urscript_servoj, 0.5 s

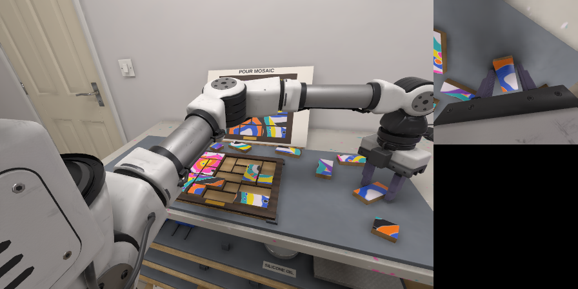R joints 3 102 95 80 77 88 -32, 675 -400 31, -1 1 -100, -76 -64 0, 47. Torso joints 572. Base. Camera 194 -193 389, 81 35 -47, 35 -93 -9
servoj([0.0488, 1.7789, 1.6581, 1.3880, 1.3394, 1.5401, -0.5512])
rq_move(145)
set_torso([0.572])
set_base([0.000, 0.000, 0.0000])

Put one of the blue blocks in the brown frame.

servoj([0.0470, 1.7973, 1.6434, 1.3847, 1.3244, 1.5586, -0.5489])
rq_move(181)
